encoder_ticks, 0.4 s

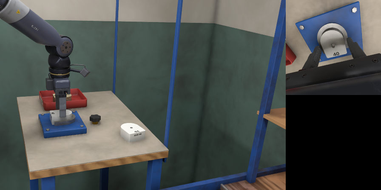R joints -14 31 95 -1 53 -155, 463 102 863, 0 -1 -100, -17 -98 1, 67. Torso joints 428. Camera 106 -911 1296, 53 78 -33, 84 -55 7
1885,2400,3134,2042,2656,280,67,428

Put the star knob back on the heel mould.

1912,2418,3019,2042,2753,261,67,428
